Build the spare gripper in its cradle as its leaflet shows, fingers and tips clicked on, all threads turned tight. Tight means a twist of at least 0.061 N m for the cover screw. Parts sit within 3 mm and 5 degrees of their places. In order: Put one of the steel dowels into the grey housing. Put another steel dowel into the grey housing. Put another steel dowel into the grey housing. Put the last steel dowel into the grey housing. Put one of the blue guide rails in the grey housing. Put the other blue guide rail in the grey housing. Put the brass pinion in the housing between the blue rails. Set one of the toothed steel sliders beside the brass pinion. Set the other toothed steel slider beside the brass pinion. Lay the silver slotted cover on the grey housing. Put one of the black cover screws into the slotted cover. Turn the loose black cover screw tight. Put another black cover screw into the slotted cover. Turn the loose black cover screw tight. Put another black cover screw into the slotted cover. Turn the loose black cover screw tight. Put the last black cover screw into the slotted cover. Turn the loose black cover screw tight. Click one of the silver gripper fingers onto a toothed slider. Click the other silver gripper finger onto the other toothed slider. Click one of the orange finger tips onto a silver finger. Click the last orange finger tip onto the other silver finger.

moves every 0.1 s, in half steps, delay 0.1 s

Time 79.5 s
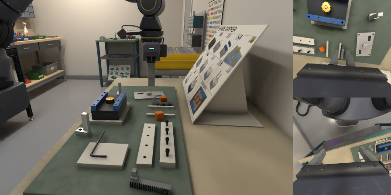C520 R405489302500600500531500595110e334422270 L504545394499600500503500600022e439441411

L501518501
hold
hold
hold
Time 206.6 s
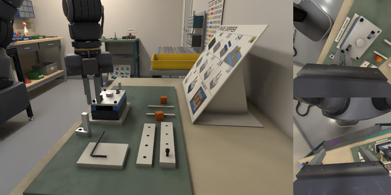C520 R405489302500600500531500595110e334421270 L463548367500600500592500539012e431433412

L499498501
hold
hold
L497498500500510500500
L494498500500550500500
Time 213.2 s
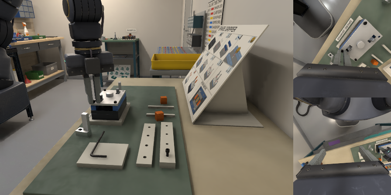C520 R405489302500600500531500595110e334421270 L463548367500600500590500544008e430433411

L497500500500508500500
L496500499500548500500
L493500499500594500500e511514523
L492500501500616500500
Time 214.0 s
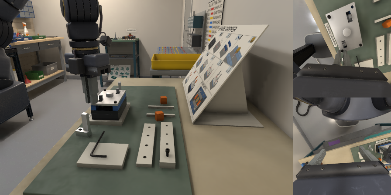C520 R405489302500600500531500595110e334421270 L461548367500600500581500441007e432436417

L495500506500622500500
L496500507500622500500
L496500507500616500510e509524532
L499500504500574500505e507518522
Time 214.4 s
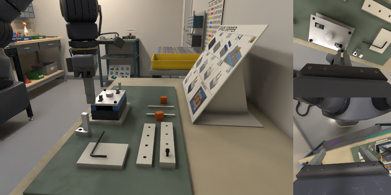C520 R405489302500600500531500595110e334421270 L460548368500600500506500400007e433439422

hold
L499500501500506500500
hold
hold
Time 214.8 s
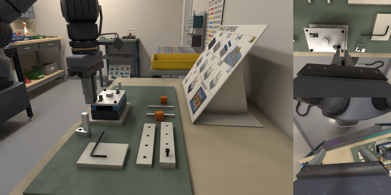C520 R405489302500600500531500595110e334421270 L460548369500600500484500401012e434442425

L499498499500490500500
L498498496500450500500
L498498493500408500500
L500498494500382500500
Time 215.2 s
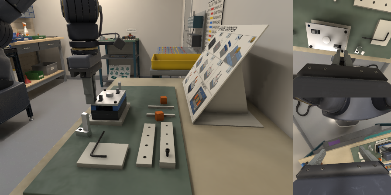C520 R405489302500600500531500595110e334421270 L460548368500600500515500401012e434440423

L501498493500374500500
L502498494500378500500
L504498496501378499500
L504498498501378499500
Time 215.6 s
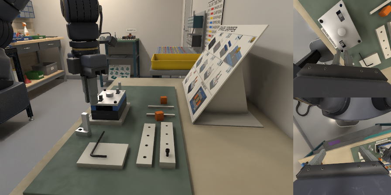C520 R405489302500600500531500595110e334421270 L461548367500600500580500440012e432437418

L504498498500376500500
L506498500500378500500e496490480
L504498501500384500488
L501500501500424500500
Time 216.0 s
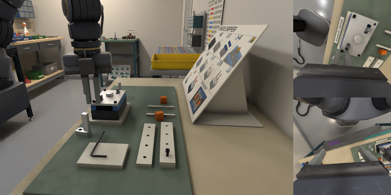C520 R405489302500600500531500595110e334421270 L462548367500600500597500523012e431434413

hold
hold
hold
hold
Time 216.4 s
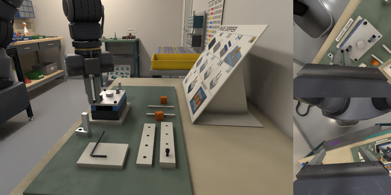C520 R405489302500600500531500595110e334421270 L463548367500600500590500544007e430433411

L497498500500508500500
L496498499500548500500
L493498499500594500500
L492498501500620500500
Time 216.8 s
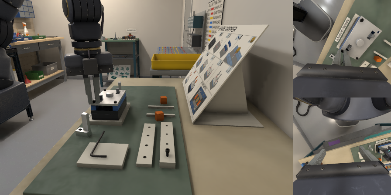C520 R405489302500600500531500595110e334421270 L462548367500600500597500524007e431434412

L490498502500624500500
L492498503500622500500
L493498505500622500500
L495498506500624500500
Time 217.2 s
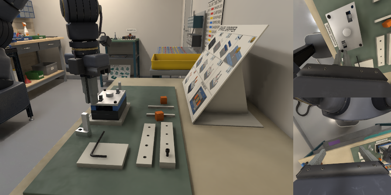C520 R405489302500600500531500595110e334421270 L461548367500600500581500441007e432436417

L495498506500624500500e509522532
L496498507500624500500
L499498507500614500510
L499498504500576500505
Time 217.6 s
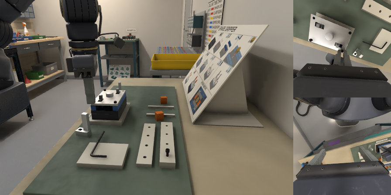C520 R405489302500600500531500595110e334421270 L460548368500600500507500400007e434440423

L499498501500532500500
hold
hold
hold
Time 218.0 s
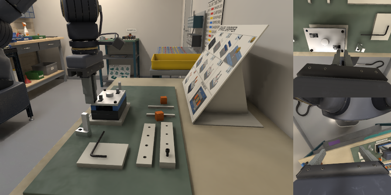C520 R405489302500600500531500595110e334421270 L460548369500600500484500401012e434442425

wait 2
L499498499500450500500
L498498496500402500500
L501498493500378500500
L501500493500378500500
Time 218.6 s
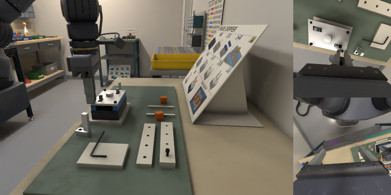C520 R405489302500600500531500595110e334421270 L460548369500600500517500401012e433440423

L502498494501374499500
L504498496501376499500
L504498496500374500500e496488478
L504500498500378500500
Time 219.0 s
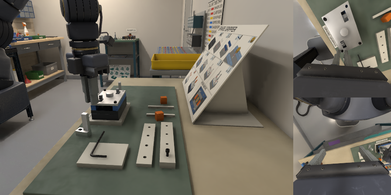C520 R405489302500600500531500595110e334421270 L461548367500600500587500450012e432436416

L504498501500376500500
L504498501500384500488
L503498500500428500500
L501498501500470500500
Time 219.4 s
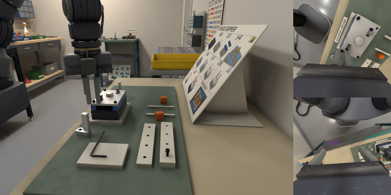C520 R405489302500600500531500595110e334421270 L462548367500600500595500532012e431434412

hold
L499498501500508500500
L494498500500550500500
L493500499500594500500
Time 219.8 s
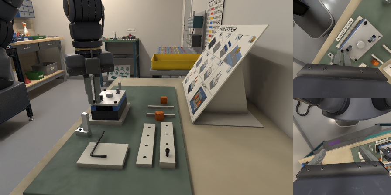C520 R405489302500600500531500595110e334421270 L463548367500600500590500543007e430433411

L492500501500618500500
L492500503500622500500
L492500503500624500500
L493500505500624500500
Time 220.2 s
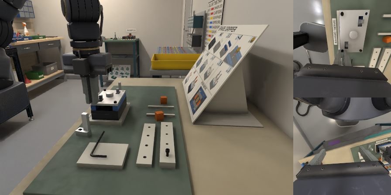C520 R405489302500600500531500595110e334421270 L461548367500600500596500470007e432435415

L495500506500624500500e508520534
L496498507500624500500e509522535
L496500507499626499500
L499500507499616499510
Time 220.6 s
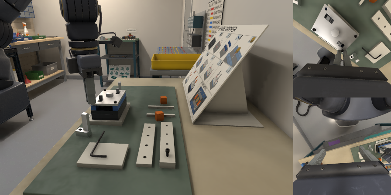C520 R405489302500600500531500595110e334422270 L460548368500600501538501408007e433439421

L499498504500576500505
hold
L499498501500504500500
hold
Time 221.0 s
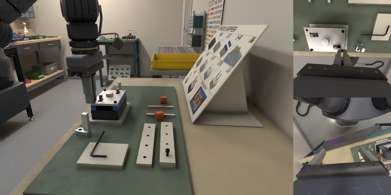C520 R405489302500600500531500595110e334421270 L460548369500600501484500401008e434442425

hold
L499500499500492500500
L498500496500452500500
L500498494500406500500
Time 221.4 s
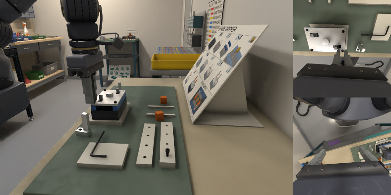C520 R405489302500600500531500595110e334421270 L460548369500600500489500401012e434441424

L500498494501380499500
L501498493501376499500
L501498493500376500500
L504498496499376499500
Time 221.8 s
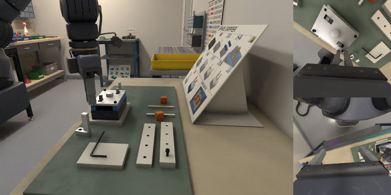C520 R405489302500600500531500595110e334421270 L461548368500600501556501417012e433438420

L504498498500376500500
L504498498500378500500e496490478
L506498500500378500500
L504500501500386500488
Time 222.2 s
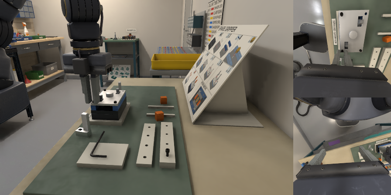C520 R405489302500600500531500595110e334421270 L462548367500600500600500491012e431435414

L504500501500424500500
L501498501500468500500
L499498501
hold
